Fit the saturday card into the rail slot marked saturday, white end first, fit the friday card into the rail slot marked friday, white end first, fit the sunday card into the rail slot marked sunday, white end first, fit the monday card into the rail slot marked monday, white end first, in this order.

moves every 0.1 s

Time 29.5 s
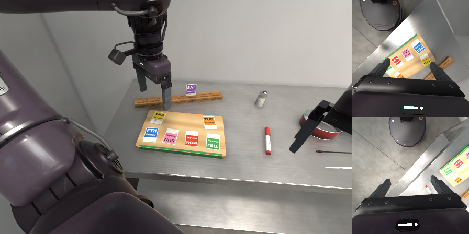C543 R560559285500600500435500576110e578493211 L483576354500600500435500576110e422505311

R500500498 L500499498500500500460
L498500499500500500460
L496501499500500500460e501497496
L490504500500501500500e499495490
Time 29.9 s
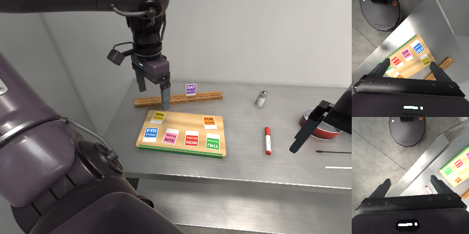C543 R560560285500600500435500576110e578493211 L482576355500600500435500576110e422504310

L482508501501504500500e496494486
L473513503502508500461e493494480
L464517505503513501500e488499478
L456521507505518501500e481509481
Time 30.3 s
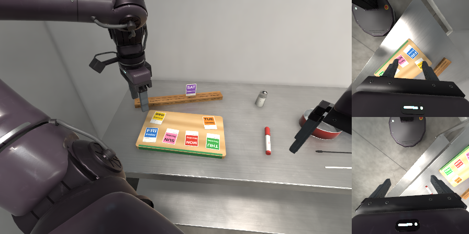C543 R560560285500600500435500576110e578493212 L468584357499600503448497585064e418503302

L450526510508522502500e478513479
R499499499 L448529514510525504500e478516478
L448530516512527506500e476523480
L451532520514527508500e473532486
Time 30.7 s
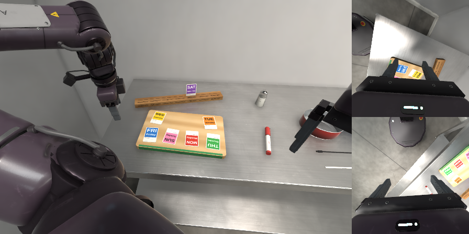C543 R560559285500600500435500576110e578493212 L446597364498598519484481597064e408511292

L455534525514527509500e475535490
L472535534513527511500e485530507
L493534542514526513500e496520524
L519526544514526514500
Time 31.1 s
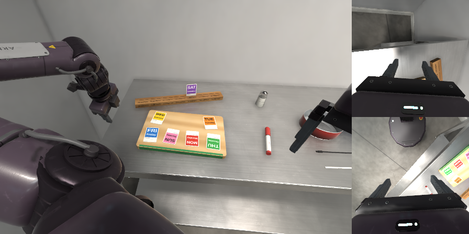C543 R561559285500600500435500576110e579493212 L438612380493592539527464589064e401523294

L539514541513525515500
L552504535513524516500e518510551
L557499531513523517500
L558496528513523518500
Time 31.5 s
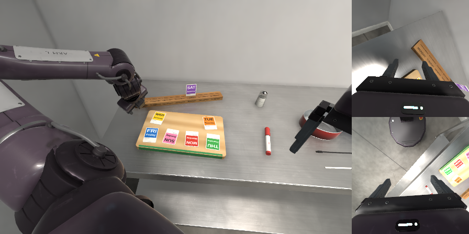C543 R560560285500600500435500576110e578493211 L460615395490581558566462565064e407529315

L559495526512522518500
L559493524512520519500
L559493523512519520500
L553493520511516519500
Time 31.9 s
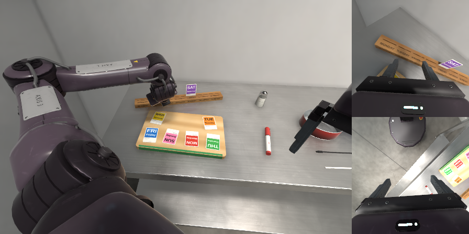C543 R560560285500600500435500576110e578493211 L485613406488567574591477536064e420551335

L546493516509512516500e541552525
L542492514508509513500e541530520
L543491515509508512500e542517517
L543492515509507512500
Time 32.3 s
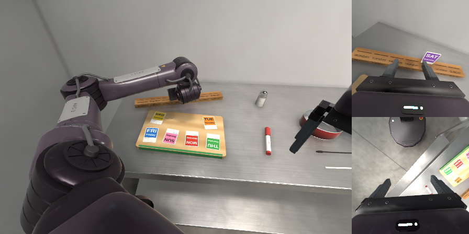C543 R560559285500600500435500576110e578493211 L504610414486554583598493520064e437567344

L539494514507505509500
L532497512505503506500
L523499510504502503500
L515500507
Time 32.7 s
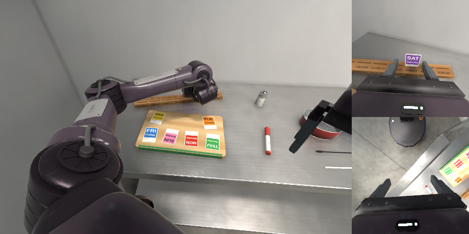C543 R560559285500600500435500576110e578493211 L517609420486547587599501516064e450571348

L508500505501500499500
L503501502
L500501501
L499500501
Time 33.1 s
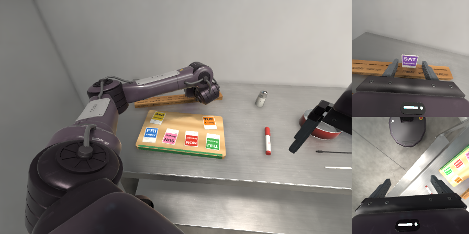C543 R560559285500600500435500576110e578493211 L518610422486547587599500516064e451571348

hold
L499499499
hold
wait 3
L500498498
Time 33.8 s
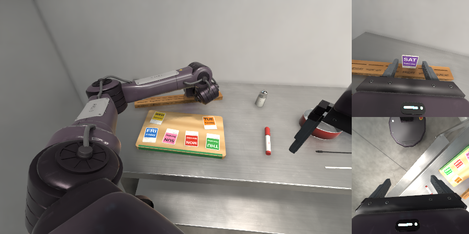C543 R560559285500600500435500576110e578493211 L518610422486547587599500516064e450571348

L500497497
L500497496
hold
hold
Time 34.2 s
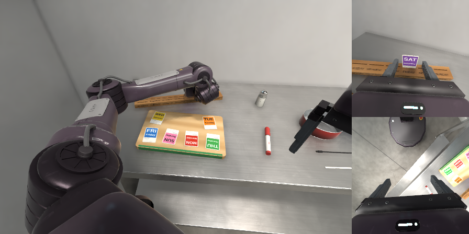C543 R560559285500600500435500576110e578493211 L518610422486547587599500516064e451571348

L498501501
L496503503
L496503505
L498502506
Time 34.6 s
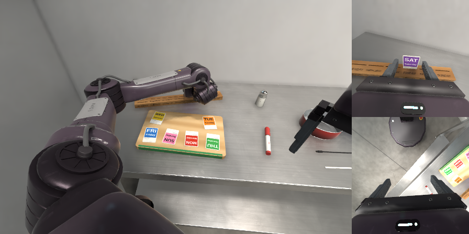C543 R560559285500600500435500576110e578493211 L517611424486547587599500516064e449570348

L499500505
L499500502
L500499500
hold
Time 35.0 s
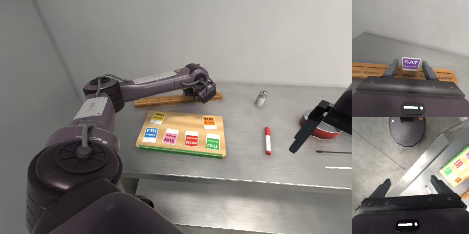C543 R560559285500600500435500576110e578493211 L517612426486547587599500516064e449570348

hold
L500498498500501500472
hold
L499499498
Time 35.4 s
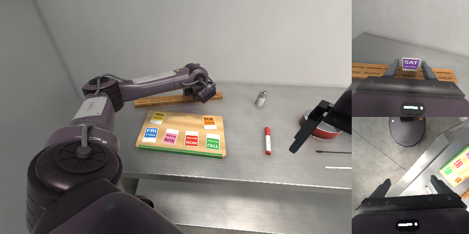C543 R560559285500600500435500576110e578493211 L517612426487547587599500515053e448569348

hold
hold
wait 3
L500498499500500500534
hold
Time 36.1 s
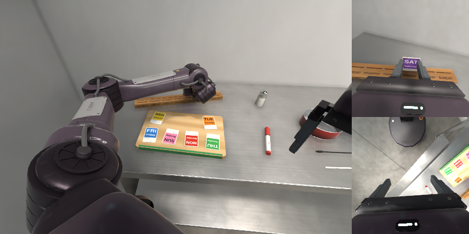C543 R560559285500600500435500576110e578493211 L517612426487547587599500515036e448569348

hold
hold
hold
hold
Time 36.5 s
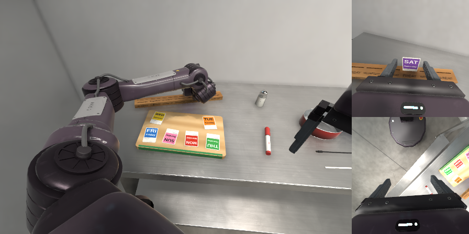C543 R560559285500600500435500576110e578493211 L517612426487547587599500515070e448569348

L500498496
L501497493
L501496490500500500494
L501495489
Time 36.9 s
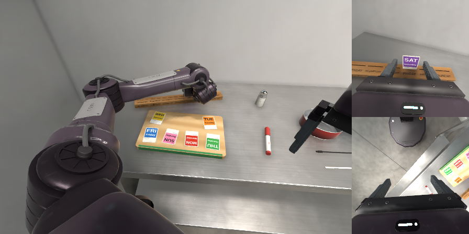C543 R560559285500600500435500576110e578493211 L517611423487547587599500515070e449570348

L501496490
L501497493
L500497496
hold
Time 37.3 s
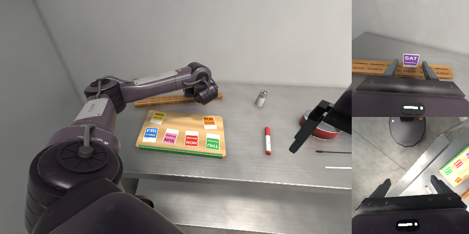C543 R560559285500600500435500576110e578493211 L517610421487547587599500515064e449571348

hold
L500499498
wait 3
L500497496
L500496495
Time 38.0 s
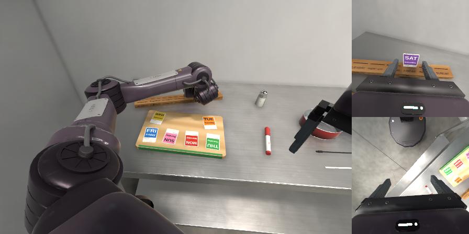C543 R560559285500600500435500576110e578493211 L518610421487547587599500515064e450571348

L500497495
L500498496
L500499497
L500499499
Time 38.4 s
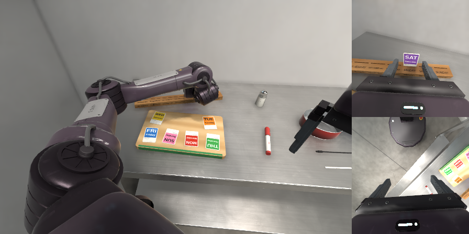C543 R560559285500600500435500576110e578493211 L518610420487547587599500515064e450571348

L500499500
hold
hold
hold
L499502506499499499500
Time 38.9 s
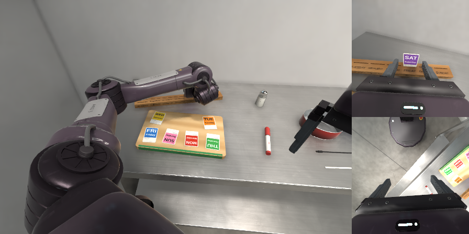C543 R560559285500600500435500576110e578493211 L518610420487547587599500515064e450571348

L498504514497499499500
L497504514
L498502509
L499501504
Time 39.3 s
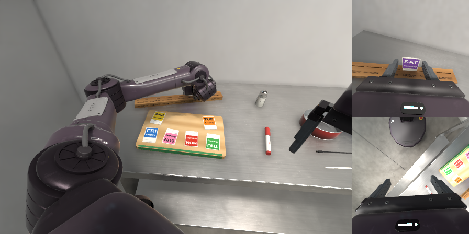C543 R560559285500600500435500576110e578493211 L517612426486550585599500516064e450570348

L499499501
L499499500
hold
hold
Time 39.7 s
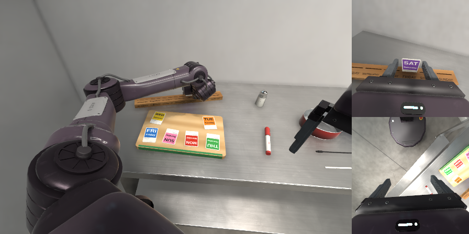C543 R560559285500600500435500576110e578493211 L517612427486550586599500516064e449570348

L500499498500500500472
hold
hold
hold
hold
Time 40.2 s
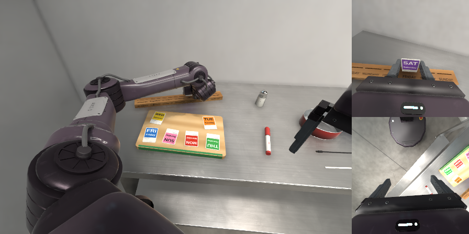C543 R560559285500600500435500576110e578493211 L517612427486550585599500516049e449570348

hold
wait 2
L500496499
L500493499
L499490499
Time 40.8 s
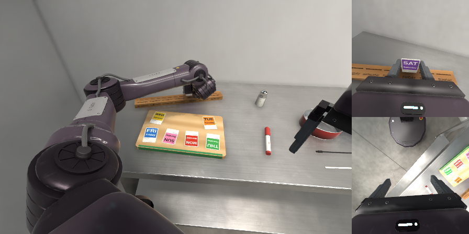C543 R560559285500600500435500576110e578493211 L517611427486550585599500516049e449569348

L501488499
L508485500501500500500
L517485501503500501500
L527488501504499502500
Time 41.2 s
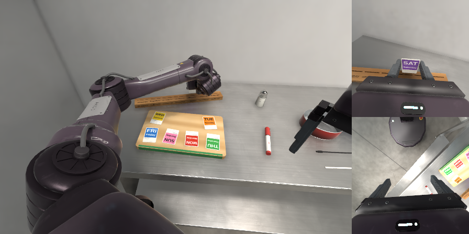C543 R560559285500600500435500576110e578493211 L522605428486548587599500516049e453569349

L533493501504499502500
L527500500504500501500
L516506500504500501500
L506506499
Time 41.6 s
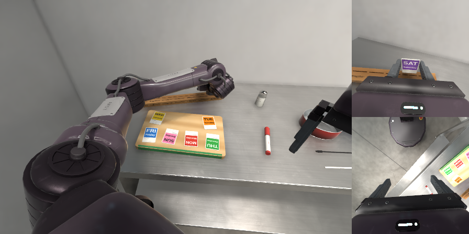C543 R560559285500600500435500576110e578493211 L531607429484543589598502517049e463570350

L501502498
hold
hold
hold
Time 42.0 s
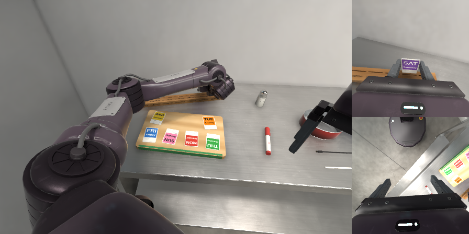C543 R560559285500600500435500576110e578493211 L532607429484543589599502517049e463570350

hold
hold
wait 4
L500500497500501500500
L500501496500501499500
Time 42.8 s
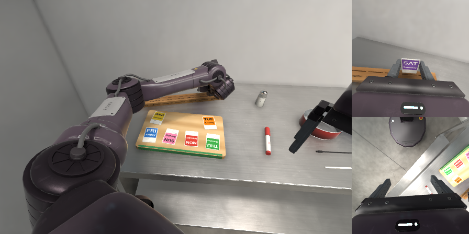C543 R560559285500600500435500576110e578493211 L532607429485543589599502516049e463570350

L500501496
L500501497
L500501498
L500502499
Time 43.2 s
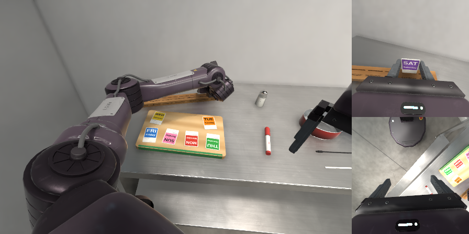C543 R560559285500600500435500576110e578493211 L532609429485543589599501516049e462571350

L500503499498500500500
L500503499497500500500
L500504500497500500500
L499505500496500499500
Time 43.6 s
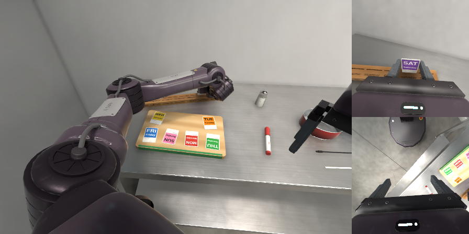C543 R560559285500600500435500576110e578493211 L532611429485546587599501516049e463571349

L499504499
L499503499498500500500
hold
L500500498
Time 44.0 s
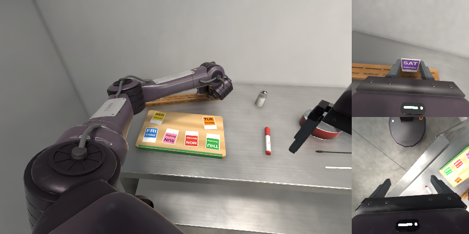C543 R560559285500600500435500576110e578493211 L532612430485549586599501516049e464572349

hold
hold
L500500498500500500510
L500500498500500500506
hold
